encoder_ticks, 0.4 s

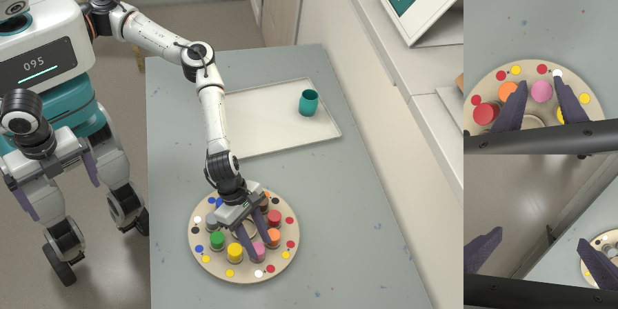R joints 116 25 -95 87 -67 97 -118, 466 -100 313, 0 0 -100, 0 100 0, 128. L joints 85 23 -101 53 -107 58 50, 726 240 82, 46 10 -88, 20 -98 0, 45. Torso joints 377. Camera 1108 -157 1123, -49 39 -78, 62 79 1
3368,2331,965,3033,1288,3153,707,128,3019,2308,903,2646,826,2703,2613,45,377

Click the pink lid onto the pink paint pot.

3368,2331,965,3033,1288,3153,707,128,3019,2307,903,2644,826,2703,2612,13,377
